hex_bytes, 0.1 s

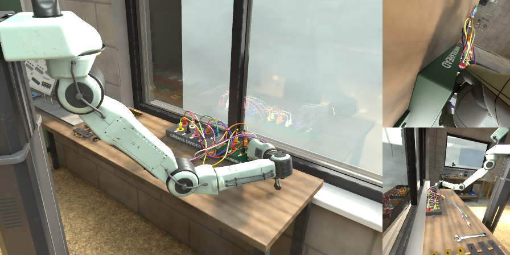R 304 690 1218, 49 26 83, -86 1 51, 0, tips 21 43 129, 25 68 132, 8 55 75, -14 51 67. Base. Camera 742, 0 44 90, 100 0 0

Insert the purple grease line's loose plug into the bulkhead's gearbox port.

800800800800800800FFF7E675984D7E689885A800800800800800800800800800
